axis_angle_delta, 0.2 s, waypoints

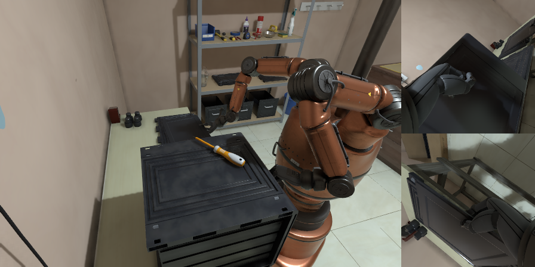R 477 -484 23, 93 -37 3, 0 -8 -100, 0, tips 12 32 104, 17 45 105, 2 44 105, -11 44 102. L 408 172 208, 44 -36 -82, -63 53 -57, 0, tips 29 -54 86, 17 -36 53, 5 -33 54, -8 -32 49. Camera 776 612 788, -21 -78 -59, -97 26 1

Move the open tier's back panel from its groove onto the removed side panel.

right position: 0.0 0.1 0.0; rotation: 0.41 -0.91 -0.05 0.1; gripper: 0.6; thumb: 0.0 -0.5 0.0; index: 0.0 0.4 0.0; middle: -0.1 0.4 0.0; ring: 0.0 0.4 0.0
left position: 0.0 0.0 0.0; rotation: -0.19 0.97 0.16 0.4; thumb: 0.0 0.0 0.0; index: -0.1 0.0 0.0; middle: 0.0 0.0 0.0; ring: 0.0 0.0 0.0
